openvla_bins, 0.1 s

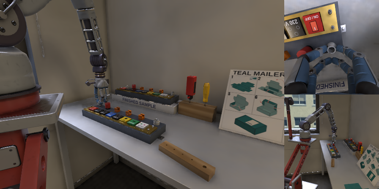R -249 42 870, 1 97 26, -68 -18 71, 21, tips 18 -18 147, 18 19 147, -18 6 143, -18 -6 143. Camera 324, -1 -97 -25

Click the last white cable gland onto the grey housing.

127 129 128 128 128 128 12 128 128 128 128 128 128 128 128 128 128 128 128
